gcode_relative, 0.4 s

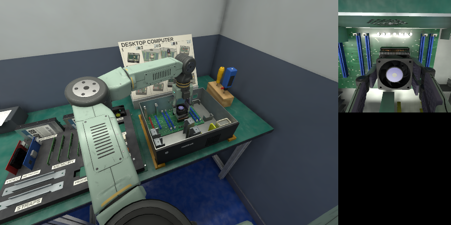R 698 -275 36, 0 0 -100, 1 -100 0, 57. Base. Camera 233 -30 513, 67 -26 -69, -36 -93 0

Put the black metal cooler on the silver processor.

G91 G1 X0.0 Y-0.1 Z-10.2 A0.0 B0.0 C0.0 S40.2
